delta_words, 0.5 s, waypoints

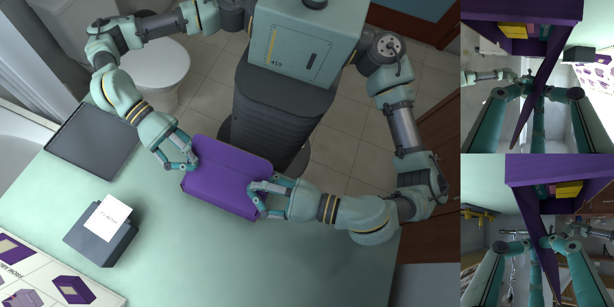R -59 585 226, 73 41 -55, 69 -43 59, 3, tips 0 -9 143, 10 5 143, -7 1 142. L 74 585 169, -87 35 35, -14 50 -85, 4, tips 0 10 142, 11 -7 143, -7 0 141. Base. Camera 745, 4 92 40, 100 -4 0

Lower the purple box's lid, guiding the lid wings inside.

R right 11 down 25 away 25 tipnear 19 tipleft 8 close 3t500508496i486492492m511497493 L right 8 down 24 away 24 tipnear 17 cw 10 tipleft 9 close 4t500495497i487509492m510502495 B500500500
